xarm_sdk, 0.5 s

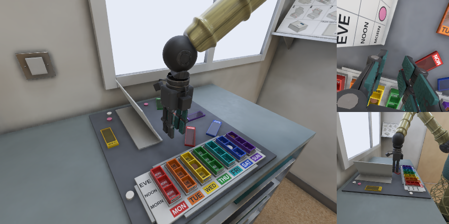R 688 -114 75, 0 0 -100, -30 -95 0, 30. Base. Camera 447 229 398, 52 -67 -53, -77 -64 4
arm.set_servo_cartesian([687.9, -113.7, 75.5, -179.7, 0.1, -17.6])
arm.set_gripper_position(231)
base.move(0.0, 0.0, 0.0)

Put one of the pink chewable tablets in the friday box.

arm.set_servo_cartesian([794.5, -162.0, 73.7, -179.9, -0.3, -17.6])
base.move(0.1, 0.0, 0.0)
